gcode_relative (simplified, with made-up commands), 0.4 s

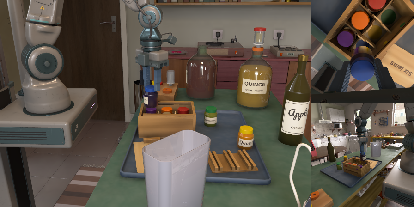R 409 30 178, 1 1 -100, 72 -70 0, 39. Camera 478 -916 466, -6 94 -35, 100 6 -1

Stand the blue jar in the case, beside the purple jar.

G91 G1 X-3.9 Y-3.7 Z-4.8 A0.1 B-0.2 C-0.4 S29.3
